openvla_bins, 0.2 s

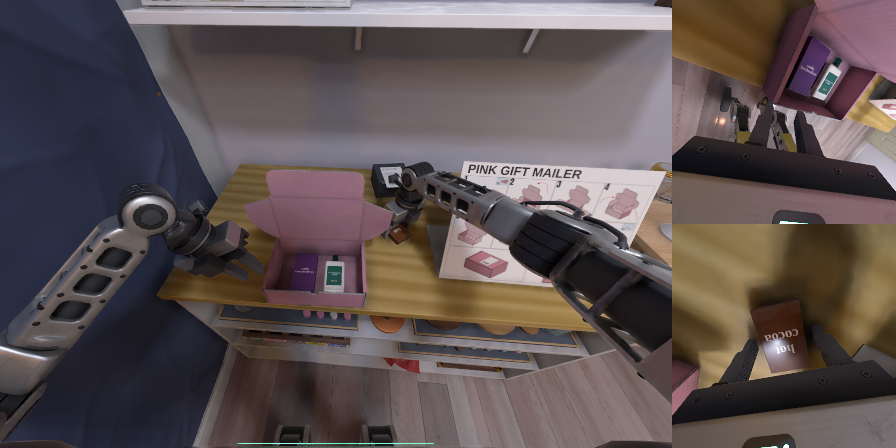R 185 15 700, -5 61 79, 85 -39 36, 76. L -175 97 458, 40 56 72, 90 -39 -19, 30. Base. Head 0 48. Camera 1346, 0 -67 -74

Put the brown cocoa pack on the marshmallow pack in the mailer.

128 128 128 128 128 128 174 128 128 128 128 128 128 70 128 128 128 128 128
